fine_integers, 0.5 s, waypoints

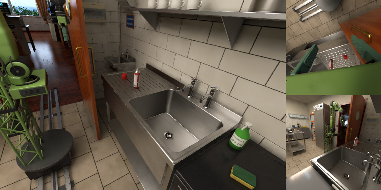R 392 -42 423, 0 0 -100, 11 99 0, 104. Base. Camera 313 -1254 622, 47 71 -52, 85 -52 7
39188,-4239,42273,-1768,-31322,19,10400,0,0,0

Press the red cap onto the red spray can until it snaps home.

39188,-4239,42273,-1768,-31322,19,10400,0,-2769,203
